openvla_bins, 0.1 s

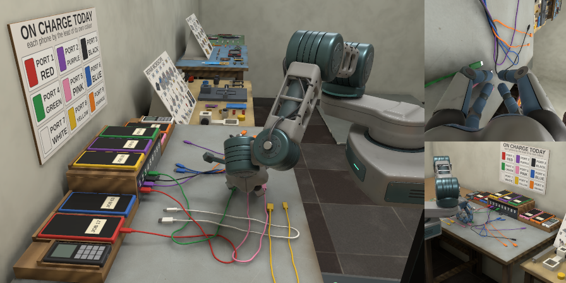R 104 96 959, 17 25 95, 87 -49 -3, 22, tips 0 -20 157, 21 0 158, 0 21 158, -20 0 158. Base. Camera 530, 0 -91 -42

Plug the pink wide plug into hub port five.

128 130 129 128 128 128 33 128 129 128 126 128 128 128 126 128 130 128 128 128 128 128
